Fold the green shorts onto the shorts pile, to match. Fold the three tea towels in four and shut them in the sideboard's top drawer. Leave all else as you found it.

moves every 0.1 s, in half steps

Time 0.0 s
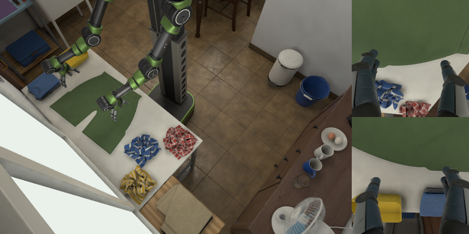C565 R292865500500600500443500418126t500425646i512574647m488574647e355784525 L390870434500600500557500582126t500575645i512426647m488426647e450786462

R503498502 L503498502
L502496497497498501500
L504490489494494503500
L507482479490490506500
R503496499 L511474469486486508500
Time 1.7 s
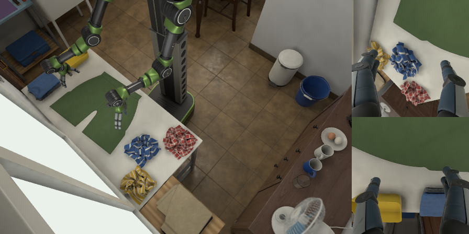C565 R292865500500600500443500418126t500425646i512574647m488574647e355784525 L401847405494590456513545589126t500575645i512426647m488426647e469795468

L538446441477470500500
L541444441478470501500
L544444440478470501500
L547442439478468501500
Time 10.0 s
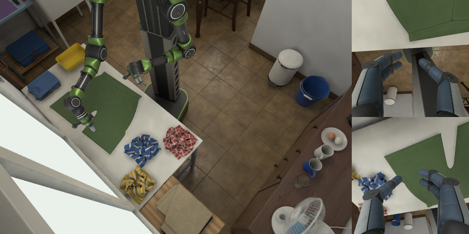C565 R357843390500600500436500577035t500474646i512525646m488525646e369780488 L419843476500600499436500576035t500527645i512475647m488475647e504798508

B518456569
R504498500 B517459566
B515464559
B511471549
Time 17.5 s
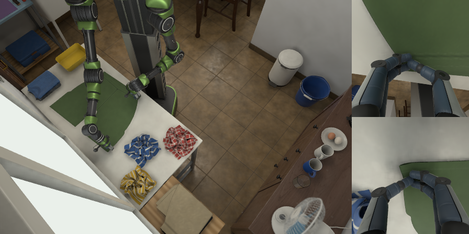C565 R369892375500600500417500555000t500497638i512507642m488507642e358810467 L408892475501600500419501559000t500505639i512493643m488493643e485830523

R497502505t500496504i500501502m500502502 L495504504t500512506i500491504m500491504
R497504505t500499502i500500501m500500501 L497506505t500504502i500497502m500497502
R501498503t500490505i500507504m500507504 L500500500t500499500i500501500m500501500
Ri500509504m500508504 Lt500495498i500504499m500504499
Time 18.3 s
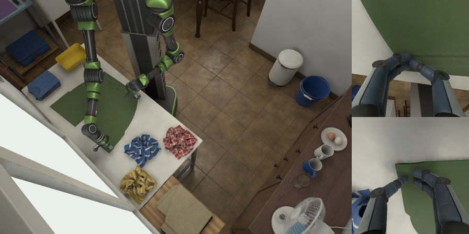C565 R369891375500600500417500555009t500487645i512512646m488512646e358811468 L408892475501600500419501559000t500505641i512494644m488494644e485830523

Rt500496502i500507503m500508503 Lt500501501i500500501m500501500
Ri500507502 Lt500502502i500499501m500499501
Rt500495501i500507502 Lt500503502i500498501
R498504503i500507502 L499498502t500499500i500501500m500501500
R498500503t500494501i500507502m500508502 L501496503t500498499m500502500
R498498503t500493501i500508502m500509502 L501492503t500499500m500501500
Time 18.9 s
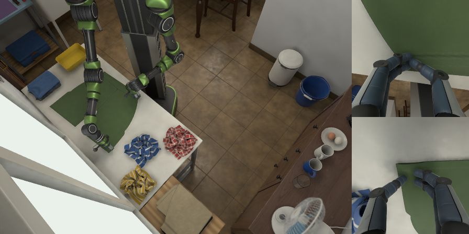C565 R369891375500600500417500555016t500483646i512516647m488516647e358810468 L408891475500600500419501559000t500506642i512495645m488495644e485830523

R500494504i500507501 L499490502t500503502i500497501m500497502
R500490504t500499500i500506501m500507501 L499486502t500507503i500493502m500493502
R500486504i500505500m500506500 L499486502
R498486503t500501499i500500499m500501499 L498486503t500507501i500493501m500493501
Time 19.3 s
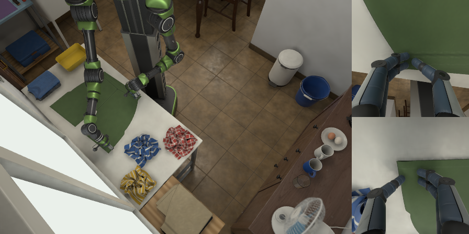C565 R369890376500600500417500555025t500480646i512523648m488523648e358811469 L407889475500600500419501559006t500512645i512489646m488489646e485830523

R498486503t500500499i500498498m500497498 L498488503t500503501i500497501m500497501
R498490503t500497500i500499499m500498499 L496490502t500507500i500493500m500493500
R498492503t500498500i500499499m500498499 Lt500502500i500498500m500498500
R497494505t500493500i500505500m500505500 L493496500t500509500i500491500m500491500
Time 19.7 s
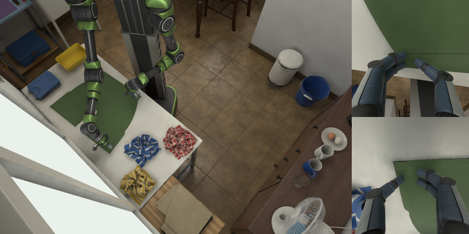C565 R369888376500600500417500555025t500479646i512521647m488521647e358812470 L407888475501600500419501559016t500517645i512484647m488484646e485830523

R492496509t500498500i500501500m500501500 L491498499t500503500i500498500m500498500
R491498511t500491500i500509500m500509500 L488498500t500509500i500491500m500491500
R488498514t500498500i500501500m500501500 L488498500t500504500i500497500m500497500
R489498512t500491500i500509500m500509500 L488498500t500509500i500491500m500491500
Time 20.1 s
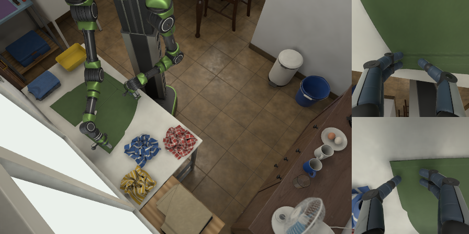C565 R367888377500600500417500555037t500472646i512526647m488526647e358813471 L405888475501600500419501559031t500525646i512477647m488477647e484831522

R489498512t500497500i500502500m500502500 L488498500t500506500i500495500m500495500
Rt500491500i500509500m500509500 Lt500508500i500491500m500491500
Rt500492500i500509500m500509500 L495500501t500510500i500488500m500489500
R500500504 Li500490500m500490500
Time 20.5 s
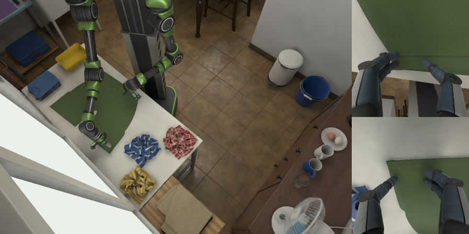C565 R366888378500600500417500555055t500463646i512535647m488535647e357814473 L404888475501600500419501559052t500535646i512466647m488467647e484831521

L499502502
hold
hold
R499500502
R499504502 L502504501
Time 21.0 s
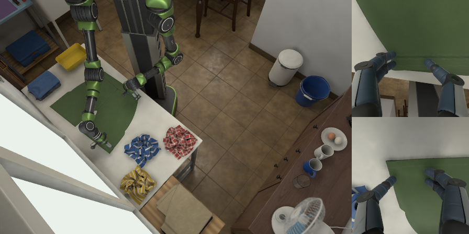C565 R366888378500600500417500555059t500461646i512538647m488538647e357814473 L404888475500600500419501559059t500539646i512462647m488462647e484831520

R499506502 L502506501
R501508503 L501510503
R502506501 L501508503
R502504501 L499506502
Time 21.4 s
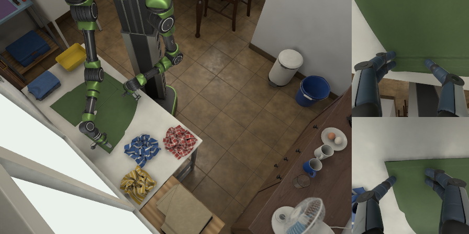C565 R366890378500600500417500555059t500461646i512538647m488538647e357814472 L404889475501600500419501559059t500539646i512462647m488462647e484831520

R502502501 L499504502
hold
hold
hold
R499500502 L502500501
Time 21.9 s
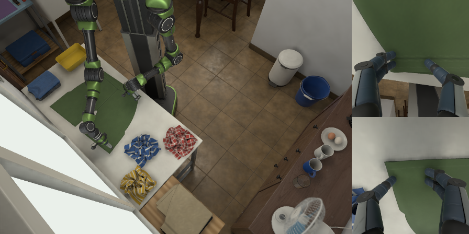C565 R366890378500600500417500555059t500461646i512538647m488538647e357814472 L404890475501600500419501559059t500539646i512462647m488462647e483831520

R499502502 L502502501
R499504502 L502504501
R501506503 L501506503
R501506503 L499508502
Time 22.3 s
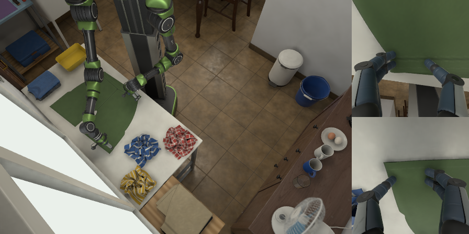C565 R366891378500600500417500555059t500461646i512538647m488538647e357814472 L404891475500600500419501559059t500539646i512462647m488462647e483831520

R501508503 L499508502
R501508503 L499506502
L502506501
R501506503
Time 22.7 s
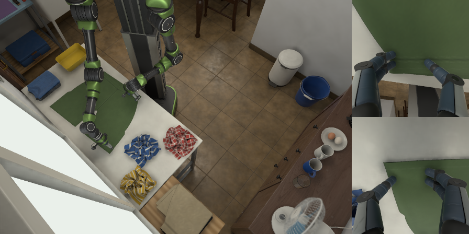C565 R366891378499600500417500555060t500461646i512538647m488538647e357813471 L404891475500600499419501559060t500538645i512462647m488462647e483831520

Lt500501500
hold
Rm500499500
Lt500501500
Rt500499499
R501504503
L499504502
hold
Rt500500501
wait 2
Rt500501500i500499500 Lt500499500i500501500m500501500
R498506503t500508499i500494500m500494500 Lt500494500i500505500m500505500
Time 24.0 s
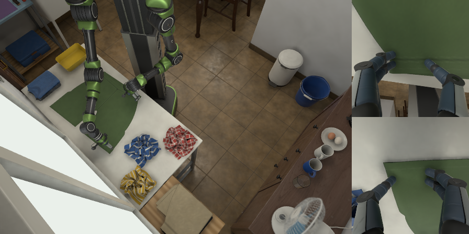C565 R366891378499600500417499555060t500461646i512538647m488538646e357813471 L404891475500600500419501559059t500539645i512462647m488462646e483831520

R497506505t500515497i500488499m500488499 L498504503t500487498i500510499m500510499
Rt500524494i500481497m500481497 Lt500478495i500517497m500517497
R497504505t500523493i500480496m500480496 L498504503t500475493i500520496m500520496
R497504505t500513497i500486498m500486498 L498504503t500483496
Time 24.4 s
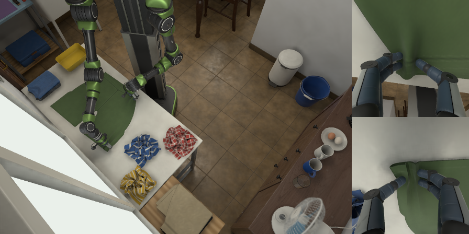C565 R365892378500600500417500555018t500485640i512520644m488521644e357813471 L403892475501600500419501559019t500516640i512479644m488479643e483831520

Rt500504500i500494499m500493499 Lt500493499i500508499m500508499
R497502505t500495503i500502501m500501501 L497502505t500505503i500499501m500499502
R496502507t500489504i500508502m500506502 Lt500512505i500492503m500492503
Rt500486505i500510503m500509503 L497502505t500515505i500489503m500489503
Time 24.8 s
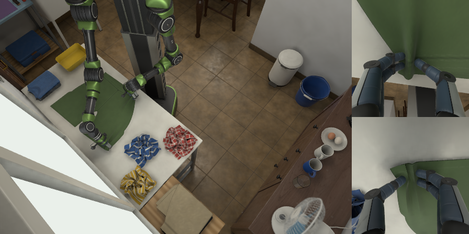C565 R365892379500600500416500555024t500480643i512521644m488521645e357814472 L403892475500600500419501559022t500519643i512480645m488480644e483831520

R497504505m500507503 Li500492503m500492503
R497504505t500493502i500506502m500506502 L498504503t500510503i500494502m500493503
R494506506t500499501i500502501m500502501 L498506503t500503501i500498501m500498501
R494508506t500506499i500496500m500497500 L498508503t500497500i500503500m500502500
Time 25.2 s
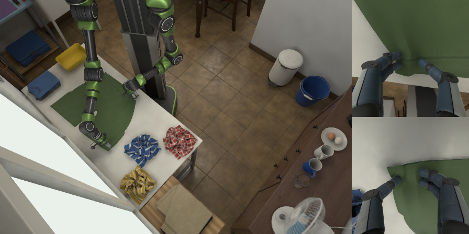C565 R365892379500600500416500555035t500473645i512525646m488524646e357814472 L402891476500600500419500559034t500525645i512475647m488475646e483831520

R494508506t500514496i500491498m500491498 L497508505t500490497i500507498m500507498
R496506507t500522492i500484496m500485496 L497506505t500483494i500513496m500513496
R496506507t500523490i500482494m500482494 Lt500477491i500519494m500518495
R497504505t500516494i500486496m500486496 L498502503m500515496
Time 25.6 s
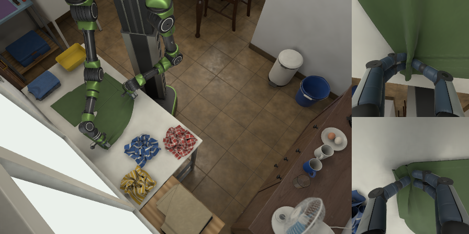C565 R364892380500600500417500555001t500493639i512511642m488511642e356814473 L402892476501600500419501559003t500507639i512488643m488487643e483831519

R497502505t500507498i500492498m500491498 L497502505t500489496i500511497m500511497
R497502505t500504501i500495500m500494500 L497502505t500494498i500508498m500508498
R497504505t500503500 L497504505t500495500i500507499m500507499
R497506505 Lm500506499
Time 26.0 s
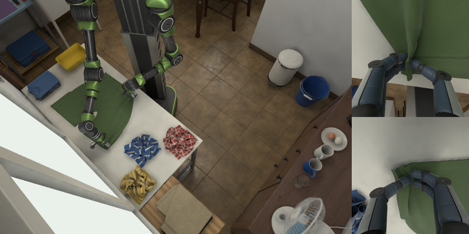C565 R363892380500600499417500555001t500492641i512510644m488510644e356815473 L401892476500600499419501559002t500507640i512488644m488488644e483831519

R496506507t500505499i500495499m500494499 L497506505t500490496i500511496m500510497
R494506506 Lt500490496i500511496
R494508506t500509496i500492497m500491497 L497506505t500487494i500514495m500513495
R494508506t500513495i500490496m500489496 Lt500486493i500515494m500514495
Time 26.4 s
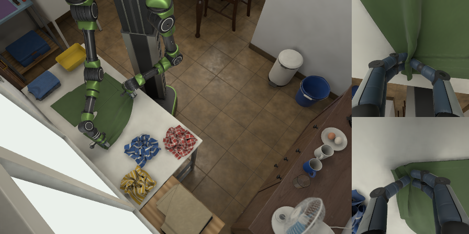C565 R363892380500600499417500555000t500492641i512509644m488509644e356815473 L401892477500600499419501559001t500506641i512488644m488488644e483831519

Rt500516492i500487494m500486494 L497506505t500486493i500516494
R494506506t500516492i500486494 L497506505m500515494
R493506508t500516492m500485494 L497506505t500485492
Rm500485493 L497506505
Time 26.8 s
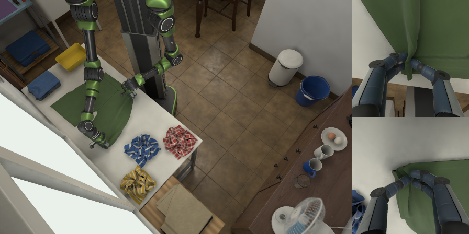C565 R362892381500600499417500555000t500493641i512508644m488509644e356815474 L400892477501600499419501559001t500506641i512488645m488489644e483831519

L497506505
R496508507t500517491i500486494
R497506505 L500504504
R497506505
L500506504
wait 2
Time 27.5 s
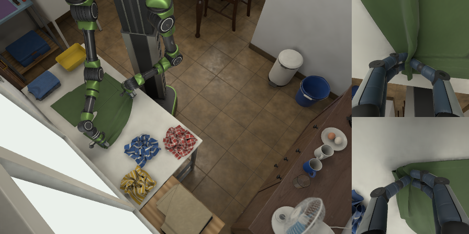C565 R362892381500600499417500555000t500493641i512508644m488509644e356815474 L400892477500600499419501559001t500506641i512488645m488489644e483831518

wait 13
R497498505 L501502503
R496490507500500500500 L500498504
R493478508 L500492504
R492466507499498497500 L499486506499500497500
